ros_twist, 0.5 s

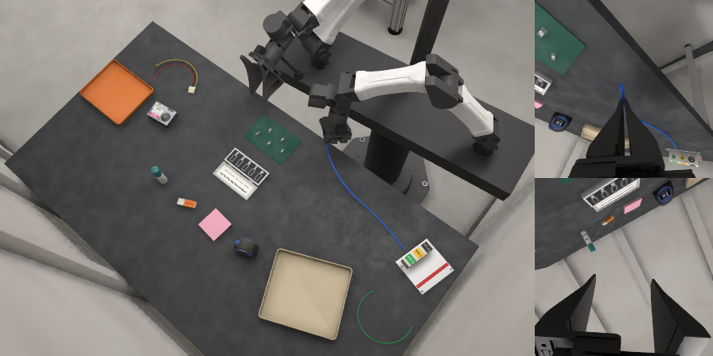R 345 -331 1015, 97 -4 -26, 18 83 53, 75. L 313 -114 888, 49 11 -87, -67 69 -29, 3. Camera 879 232 2269, -24 -29 -93, -57 81 -10

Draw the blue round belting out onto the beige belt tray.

right_twist: {linear: {x: 0.000, y: 0.000, z: 0.000}, angular: {x: 0.00, y: 0.00, z: 0.00}}
right_gripper: {position: 0.075}
left_twist: {linear: {x: 0.000, y: -0.003, z: 0.016}, angular: {x: -0.02, y: -0.02, z: -0.02}}
left_gripper: {position: 0.000}
